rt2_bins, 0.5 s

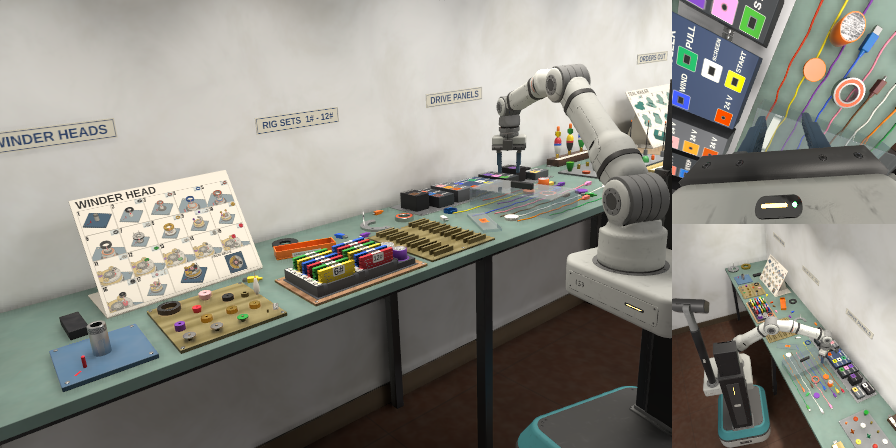R -99 -661 95, -2 -3 -100, -70 71 0, 51. Base. Camera 1124 906 509, -32 -90 -28, -93 35 -8

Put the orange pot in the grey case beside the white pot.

0 35 126 125 132 124 128 138 128 128 128
